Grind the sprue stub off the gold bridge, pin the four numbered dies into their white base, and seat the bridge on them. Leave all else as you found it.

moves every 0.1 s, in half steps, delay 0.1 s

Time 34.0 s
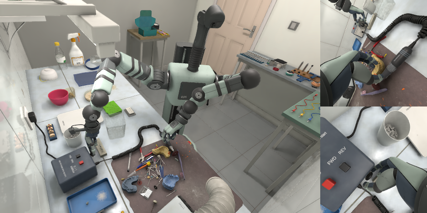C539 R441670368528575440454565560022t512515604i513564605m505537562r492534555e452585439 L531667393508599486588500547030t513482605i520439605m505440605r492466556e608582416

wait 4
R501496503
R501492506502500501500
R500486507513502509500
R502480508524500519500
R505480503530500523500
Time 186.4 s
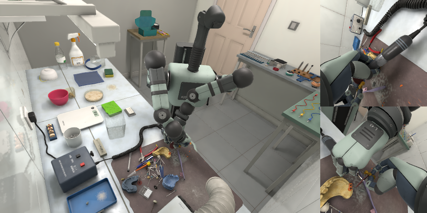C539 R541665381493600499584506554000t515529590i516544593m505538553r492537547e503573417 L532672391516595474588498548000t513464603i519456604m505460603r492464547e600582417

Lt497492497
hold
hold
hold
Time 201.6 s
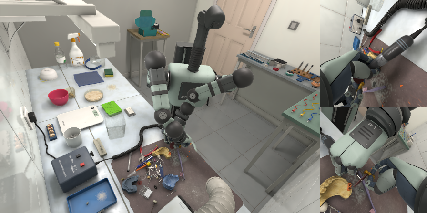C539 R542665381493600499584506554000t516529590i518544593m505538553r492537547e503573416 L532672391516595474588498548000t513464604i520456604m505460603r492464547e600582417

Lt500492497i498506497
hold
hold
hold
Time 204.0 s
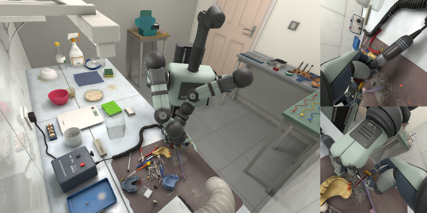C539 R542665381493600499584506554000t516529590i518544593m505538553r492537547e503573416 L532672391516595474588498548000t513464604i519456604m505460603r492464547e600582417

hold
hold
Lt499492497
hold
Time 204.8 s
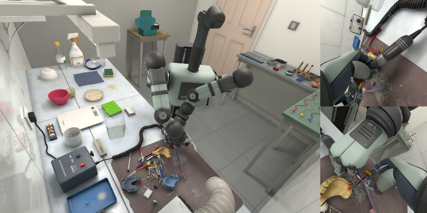C539 R542665381493600499584506554000t516529590i518544593m505538553r492537547e503573416 L532672391516595474588498548000t513464604i519456604m505460603r492464547e600582417

hold
hold
hold
hold
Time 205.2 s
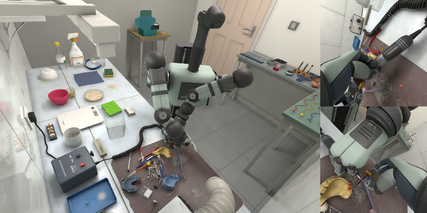C539 R542665381493600499584506554000t516529590i518544593m505538553r492537547e503573416 L532672391516595474588498548000t513464604i519456604m505460603r492464547e600582417

hold
hold
hold
hold
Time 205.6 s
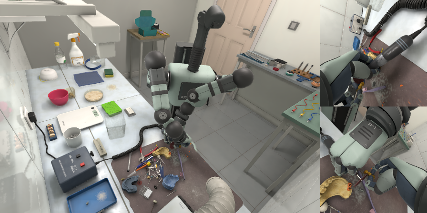C539 R542665381493600499584506554000t516529590i518544593m505538553r492537547e503573416 L532672391516595474588498548000t513464604i519456604m505460603r492464547e600582417

hold
hold
hold
hold
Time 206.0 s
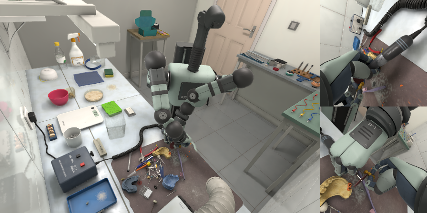C539 R542665381493600499584506554000t516529590i518544593m505538553r492537547e503573416 L532672391516595474588498548000t513464604i519456604m505460603r492464547e600582417

hold
hold
hold
hold
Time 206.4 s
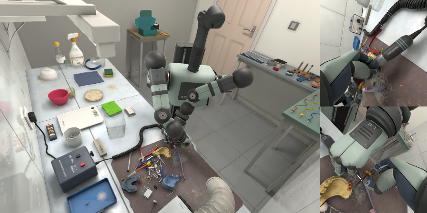C539 R542665381493600499584506554000t516529590i518544593m505538553r492537547e503573416 L532672391516595474588498548000t513464604i519456604m505460603r492464547e600582417

hold
hold
hold
hold
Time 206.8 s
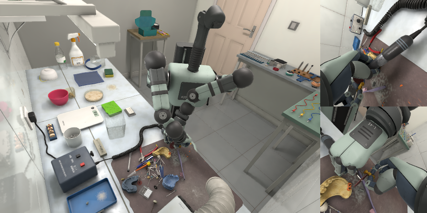C539 R542665381493600499584506554000t516529590i518544593m505538553r492537547e503573416 L532672391516595474588498548000t513464604i519456604m505460603r492464547e600582417

hold
hold
hold
hold
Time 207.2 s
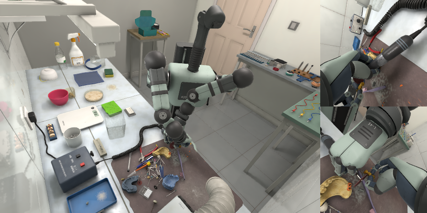C539 R542665381493600499584506554000t516529590i518544593m505538553r492537547e503573416 L532672391516595474588498548000t513464604i519456604m505460603r492464547e600582417

hold
hold
hold
hold
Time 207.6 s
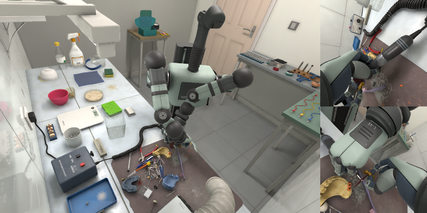C539 R542665381493600499584506554000t516529590i518544593m505538553r492537547e503573416 L532672391516595474588498548000t513464604i519456604m505460603r492464547e600582417

hold
hold
hold
hold
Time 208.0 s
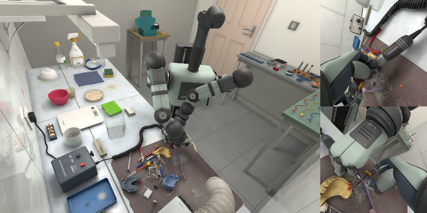C539 R542665381493600499584506554000t516529590i518544593m505538553r492537547e503573416 L532672391516595474588498548000t513464604i519456604m505460603r492464547e600582417

hold
hold
hold
hold
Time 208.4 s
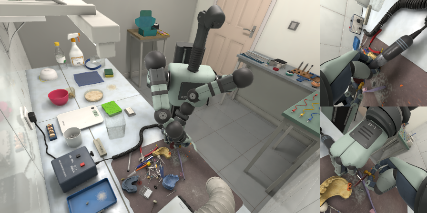C539 R542665381493600499584506554000t516529590i518544593m505538553r492537547e503573416 L532672391516595474588498548000t513464604i519456604m505460603r492464547e600582417

hold
hold
hold
hold
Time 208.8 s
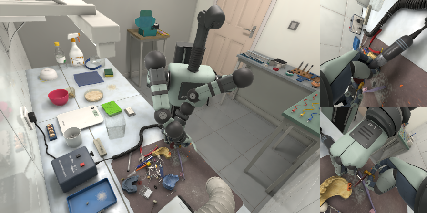C539 R542665381493600499584506554000t516529590i518544593m505538553r492537547e503573416 L532672391516595474588498548000t513464604i519456604m505460603r492464547e600582417

Lt498491497
hold
hold
hold
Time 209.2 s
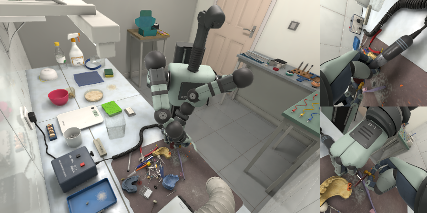C539 R542665381493600499584506554000t516529590i518544593m505538553r492537547e503573416 L532672391516595474588498548000t513464604i519456604m505460603r492464547e600582417

Lm500502499
hold
hold
hold
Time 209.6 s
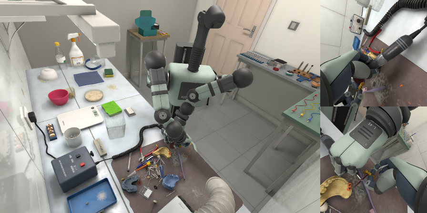C539 R542665381493600499584506554000t516529590i518544593m505538553r492537547e503573416 L532672391516595474588498548000t513464604i519456604m505460603r492464547e600582417

hold
hold
hold
hold
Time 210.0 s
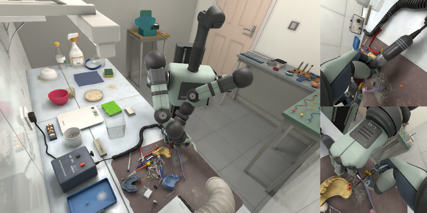C539 R542665381493600499584506554000t516529590i518544593m505538553r492537547e503573416 L532672391516595474588498548000t513464604i519456604m505460603r492464547e600582417

hold
hold
hold
hold
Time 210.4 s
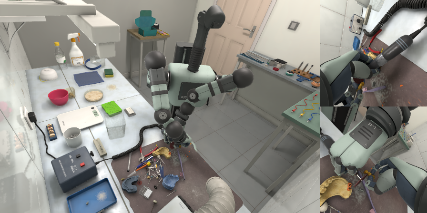C539 R542665381493600499584506554000t516529590i518544593m505538553r492537547e503573416 L532672391516595474588498548000t513464604i519456604m505460603r492464547e600582417

hold
hold
hold
Rt501505498i500493495
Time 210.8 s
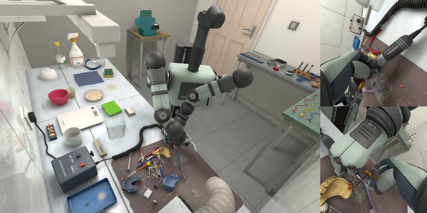C539 R542665381493600499584506554000t516529590i518544593m505538553r492537547e503573416 L532672391516595474588498548000t513464604i519456604m505460603r492464547e600582417

hold
hold
Ri498494496
Rt500504498i497496497m500500501r500499501
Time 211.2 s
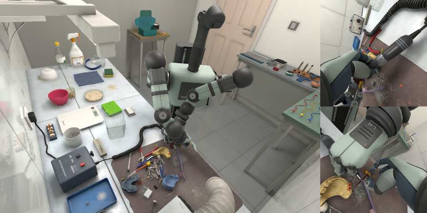C539 R542665381493600499584506554000t516528591i520544592m505538553r492537547e503573416 L532672391516595474588498548000t513464604i519456604m505460603r492464547e600582417

Rt500503499i497497498m500500502r500499502
Rm500500503r500499503
Ri500498499
Rr500499502
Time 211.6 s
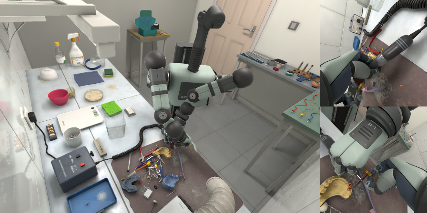C539 R542665381493600499584506554000t516528591i516544592m505537554r492536548e503573416 L532672391516595474588498548000t513464604i519456604m505460603r492464547e600582417

hold
hold
hold
hold
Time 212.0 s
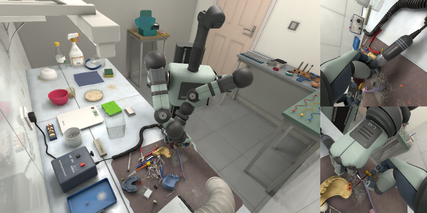C539 R542665381493600499584506554000t516528591i516544592m505538556r492535550e503573416 L532672391516595474588498548000t513464604i519456604m505460603r492464547e600582417

hold
Rt500503498m500499501
hold
Lt498491496i499504499
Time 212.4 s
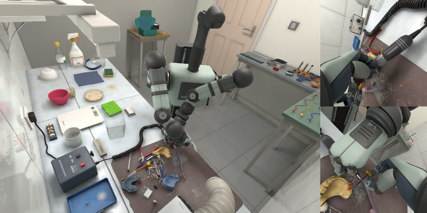C539 R542665381493600499584506554000t516528591i516544592m505538556r492535550e503573416 L532672391516595474588498548000t513464604i519456604m505460603r492464547e600582417

Rt500504498
Ri500497498m500500499r500500499
Li499506498
hold
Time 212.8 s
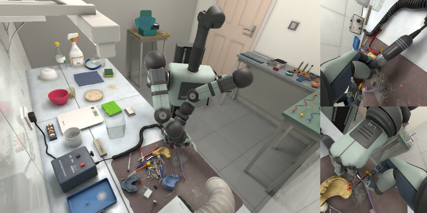C539 R542665381493600499584506554000t515528591i516544592m506537557r492535550e503573416 L532672391516595474588498548000t513463603i519455604m505460603r492464547e600582417

hold
Rr500501500
hold
hold
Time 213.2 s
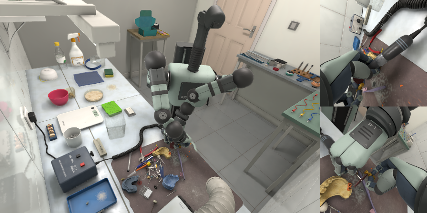C539 R542665381493600499584506554000t515528591i516544592m506537556r492535549e503573416 L532672391516595474588498548000t513463603i520455604m505460603r492464547e600582417

hold
hold
hold
Lt498492497
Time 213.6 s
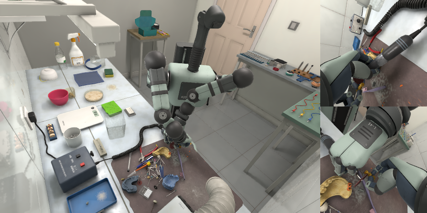C539 R542665381493600499584506554000t515528591i516544592m506537556r492536549e503573416 L532672391516595474588498548000t513463603i520455604m505460603r492464547e600582417

hold
hold
hold
hold
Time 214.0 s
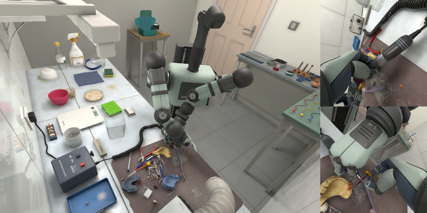C539 R542665381493600499584506554000t515528591i516544592m506537556r492536549e503573416 L532672391516595474588498548000t513464604i520455604m505460603r492464547e600582417

hold
hold
hold
hold
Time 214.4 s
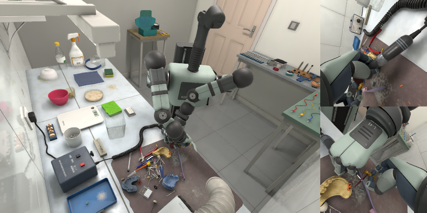C539 R542665381493600499584506554000t515528590i516544592m506537556r492536549e503573416 L532672391516595474588498548000t513464604i519455604m505460603r492464547e600582417

hold
hold
hold
hold
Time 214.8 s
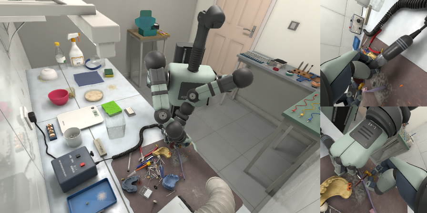C539 R542665381493600499584506554000t515528590i516544592m506537556r492536549e503573416 L532672391516595474588498548000t513464604i519455604m505460603r492464547e600582417

hold
hold
hold
hold
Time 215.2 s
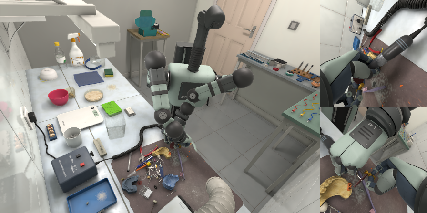C539 R542665381493600499584506554000t515528590i516544592m506537556r492536549e503573416 L532672391516595474588498548000t513464604i519455604m505460603r492464547e600582417

hold
hold
hold
hold
